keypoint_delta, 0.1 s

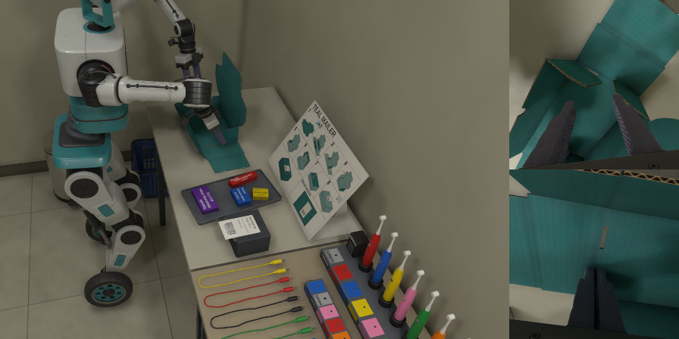R -19 1178 1528, 41 89 17, -38 0 92, 2. L -149 1078 1725, 19 97 -16, 47 5 88, 53. Base. Camera 1997, 6 65 76, 100 -9 0

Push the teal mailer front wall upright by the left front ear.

R504516499492503501495503493 L499498497504501504475504503 B500500500
